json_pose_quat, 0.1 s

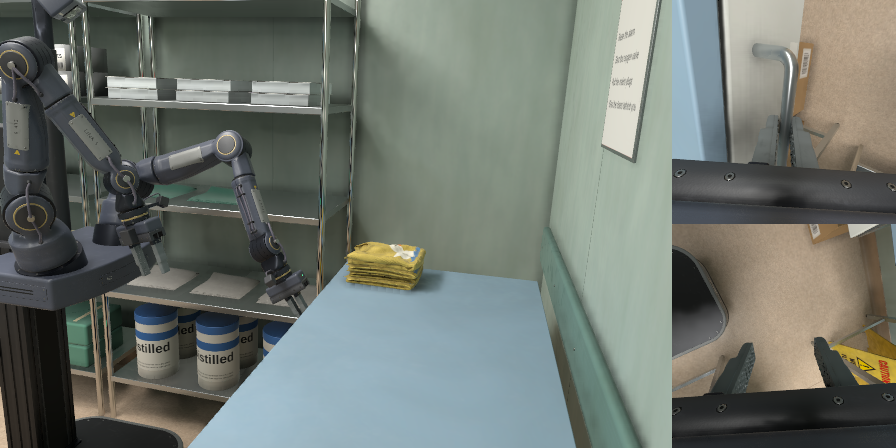R 352 -141 971, 31 5 -95, 92 -28 28, 61. L 641 140 776, 54 0 -84, -84 0 -54, 12. Base. Camera 1085 -1266 1409, -24 94 -24, 97 26 3
{"right": {"position": [0.352, -0.141, 0.971], "rotation": [0.074, 0.786, 0.597, 0.140], "gripper": 0.061}, "left": {"position": [0.641, 0.140, 0.776], "rotation": [0.197, -0.678, 0.680, -0.198], "gripper": 0.012}, "base": [0.000, 0.000, 0.000]}

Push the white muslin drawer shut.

{"right": {"position": [0.352, -0.140, 0.971]}, "left": {"position": [0.647, 0.140, 0.776], "rotation": [0.200, -0.676, 0.680, -0.199], "gripper": 0.000}}
